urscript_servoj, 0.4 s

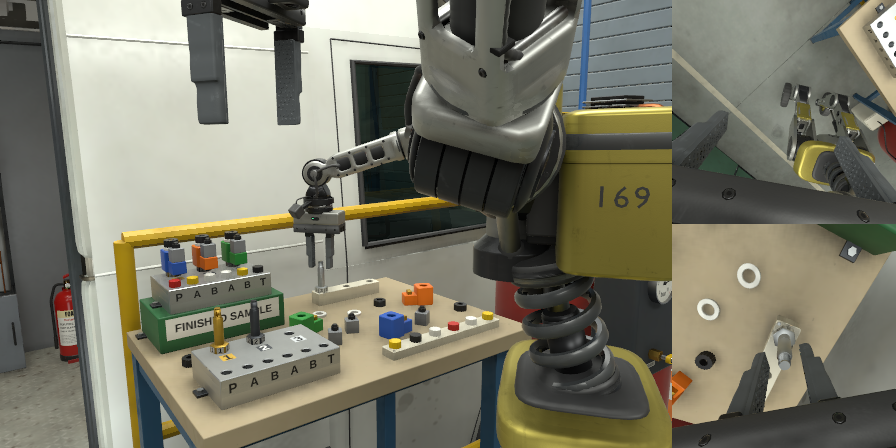R joints 97 62 -115 76 -82 73 -80, 479 -441 98, 0 -1 -100, 100 3 0, 32. L joints 16 129 27 126 -33 97 -136, 225 257 412, 0 0 -100, 0 -100 0, 110. Torso joints 445. Base. Camera 0 643 391, 37 -91 -17, -93 -37 -2
servoj([1.6982, 1.0840, -2.0103, 1.3266, -1.4358, 1.2702, -1.3888]) # right
rq_move(180) # right
servoj([0.2786, 2.2542, 0.4760, 2.2009, -0.5707, 1.6857, -2.3716]) # left
rq_move(0) # left
set_torso([0.445])
set_base([0.000, 0.000, 0.0000])

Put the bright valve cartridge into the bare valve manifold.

servoj([1.6080, 1.0572, -2.0143, 1.2848, -1.4374, 1.1823, -1.3999]) # right
servoj([0.2794, 2.2534, 0.4756, 2.2013, -0.5709, 1.6860, -2.3714]) # left
